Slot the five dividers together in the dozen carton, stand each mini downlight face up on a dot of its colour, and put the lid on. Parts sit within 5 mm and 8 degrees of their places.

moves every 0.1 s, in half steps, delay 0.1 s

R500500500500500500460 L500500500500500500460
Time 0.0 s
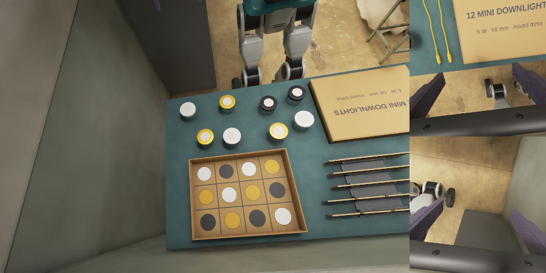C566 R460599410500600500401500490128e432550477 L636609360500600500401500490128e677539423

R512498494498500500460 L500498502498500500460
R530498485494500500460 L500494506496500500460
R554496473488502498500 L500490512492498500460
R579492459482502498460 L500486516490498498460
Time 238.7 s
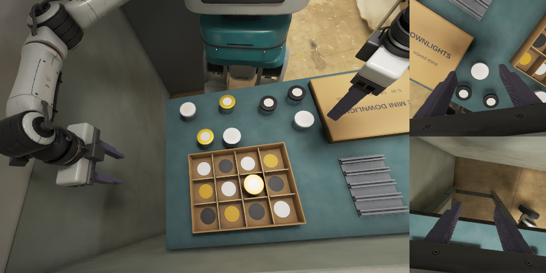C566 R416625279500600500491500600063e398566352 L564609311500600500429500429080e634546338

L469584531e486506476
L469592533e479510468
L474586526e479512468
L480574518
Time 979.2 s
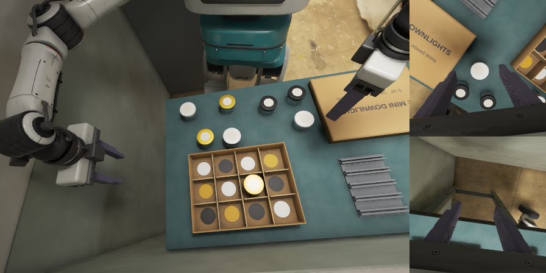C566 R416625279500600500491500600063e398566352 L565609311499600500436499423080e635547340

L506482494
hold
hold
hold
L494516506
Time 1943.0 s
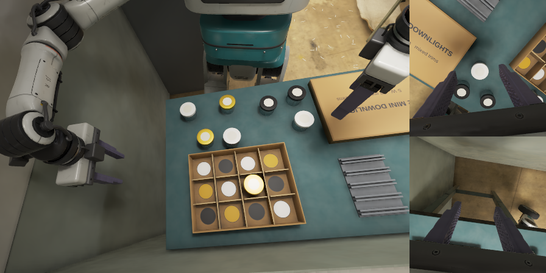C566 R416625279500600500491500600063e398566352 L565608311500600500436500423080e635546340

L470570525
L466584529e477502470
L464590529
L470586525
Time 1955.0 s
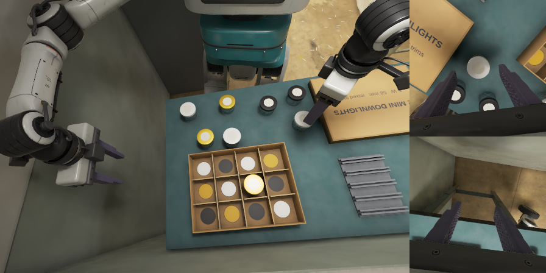C566 R416625279500600500491500600063e398566351 L557629318501600500436501423080e630548333

L488556510
L494538506
L498520502
hold
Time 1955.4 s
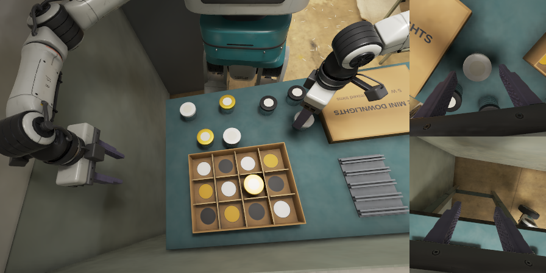C566 R416625279500600500491500600063e398566351 L555641320500600500436500423080e626550327

hold
hold
L506484496
L512466490
L518446484
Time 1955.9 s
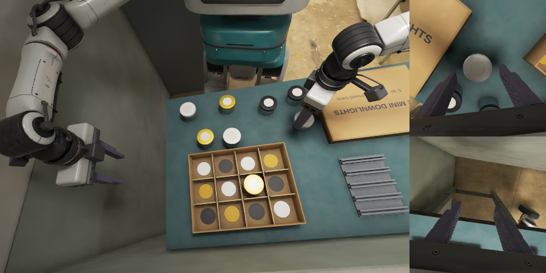C566 R416625279500600500491500600063e398566351 L555640320500600500436500423080e627550328

L522430480
L528414476
L532406473e521482536
L530412477
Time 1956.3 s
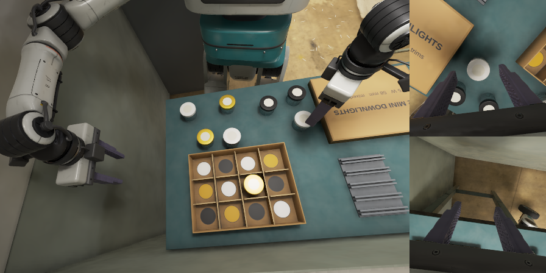C566 R416625279500600500491500600063e398566352 L560625315500600500436500423080e632549335

L526426480
L520446484
L512464490
L506482496
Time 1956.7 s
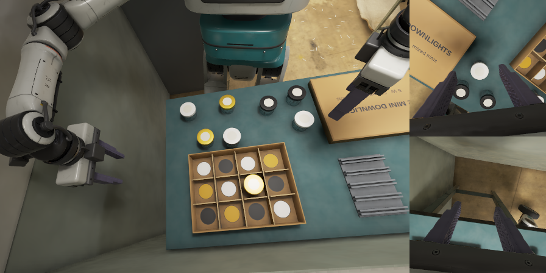C566 R416625279500600500491500600063e398566352 L566608311499600500436500423080e635546340

L502494498
hold
hold
L494516504
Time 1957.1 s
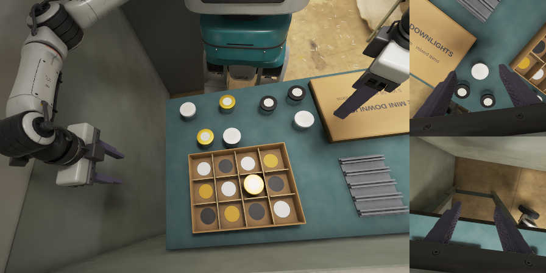C566 R416625279500600500491500600063e398566352 L566606310500600500436500423080e635546340

L486534510
L478554518
L470570525e486500480
L466584529
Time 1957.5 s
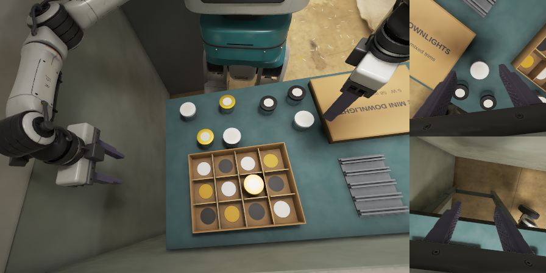C566 R416625279500600500491500600063e398566352 L563615313500600500436500423080e634546338

L464592529
L470586525
L480574518
L488556510
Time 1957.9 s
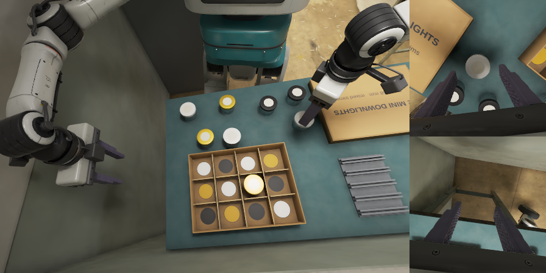C566 R416625279500600500491500600063e398566352 L556634319501600500436500423080e628548331

L494538504
L498520502
L500506500
hold
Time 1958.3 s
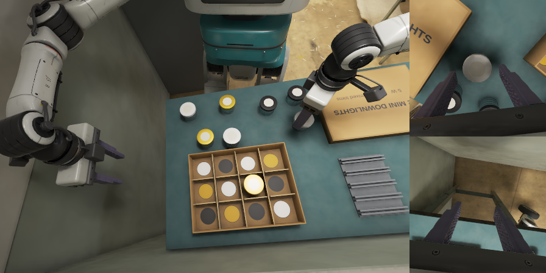C566 R416625279500600500491500600063e398566352 L555641320500600500436500423080e626551327

hold
hold
L504484496
L510468492
L518448486
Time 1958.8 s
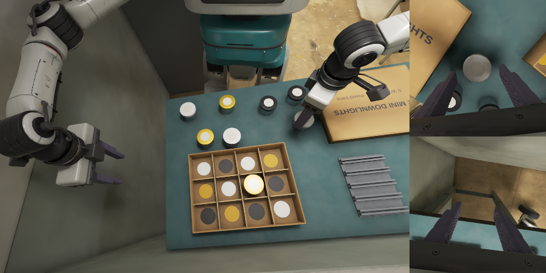C566 R416625279500600500491500600063e398566352 L555638319500600500436500423080e627551328

L524430480
L530414475
L532406473
L530412475e510482526
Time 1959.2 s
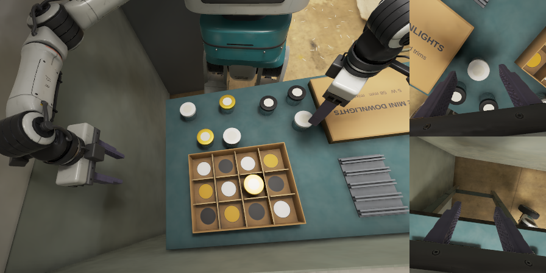C566 R416625279500600500491500600063e398566352 L561622315499600500436500423080e632549335

L526424480
L520444484
L512464490
L506482496
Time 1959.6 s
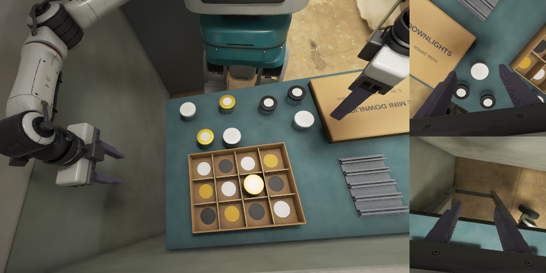C566 R416625279500600500491500600063e398566352 L566607311499600500436500423080e635547340

hold
hold
hold
L494516504
L486534510
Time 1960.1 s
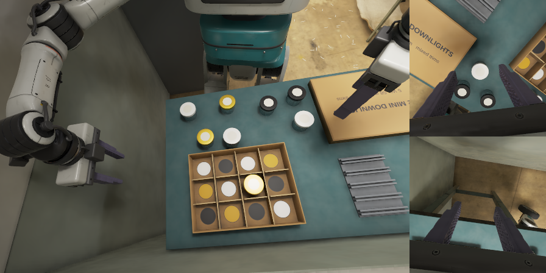C566 R416625279500600500491500600063e398566352 L566606310500600500436500423080e635546340

L478554518
L470570525
L464584529e479504470
L464592529500500500500e471502462
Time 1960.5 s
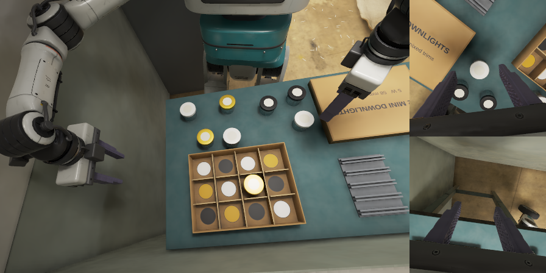C566 R416625279500600500491500600063e398566352 L562617314500600500436500423080e633548337

L472586524e473508464
L480574518
L488556510
L494538504
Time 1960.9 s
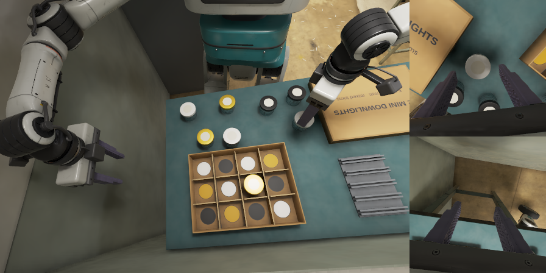C566 R416625279500600500491500600063e398566351 L556636319501600500436501423080e627549329

L496520502
L500506500
hold
hold
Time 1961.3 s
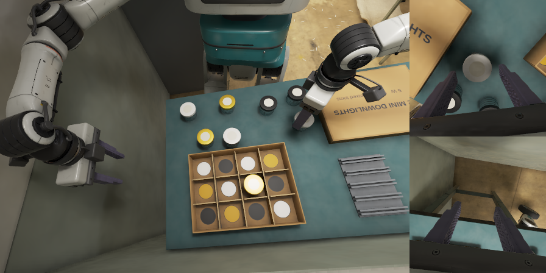C566 R416625279500600500491500600063e398566351 L555641320500600500436500423080e626551327

L504484496
L510466492
L518446486
L524430480
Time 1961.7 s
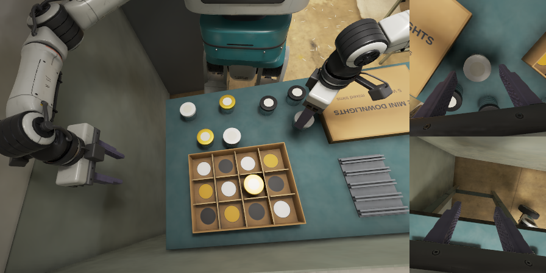C566 R416625279500600500491500600063e398566351 L556637319500600500436500423080e628551329

L530416475e523482538
L532406473
L528412476
L526426480
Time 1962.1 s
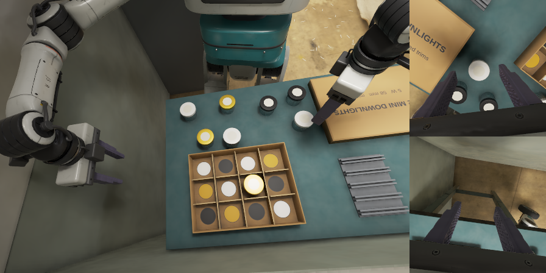C566 R416625279500600500491500600063e398566352 L562619314500600500436500423080e633548337

L520444484
L512464490
L506482496
hold
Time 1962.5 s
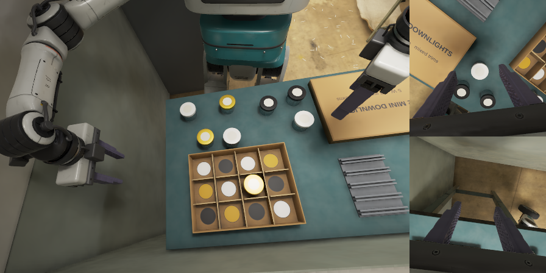C566 R416625279500600500491500600063e398566352 L566606310500600500436500423080e635546340

hold
hold
L494516504
L486534510
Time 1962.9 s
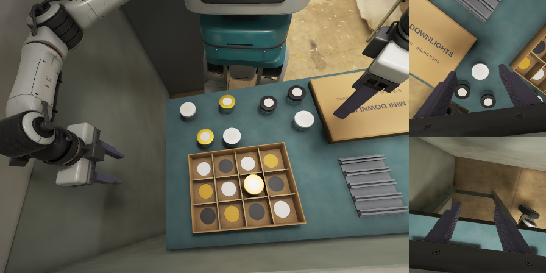C566 R416625279500600500491500600063e398566352 L566606310500600500436500423080e635546340

L476554518e492498488
L470570525
L466584529
L464592529
